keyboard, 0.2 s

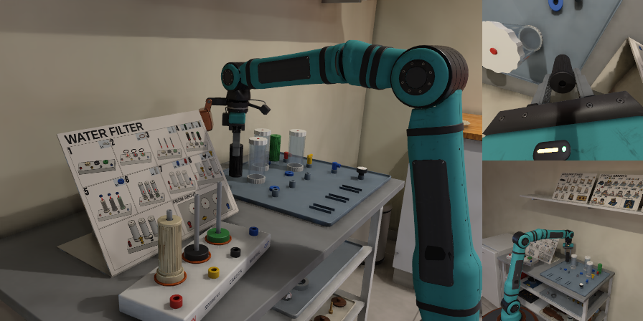R -3 333 1240, 0 100 0, 0 0 -100, 41. Camera 461, 1 28 96, 100 -4 0

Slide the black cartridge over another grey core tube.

> r12 x5
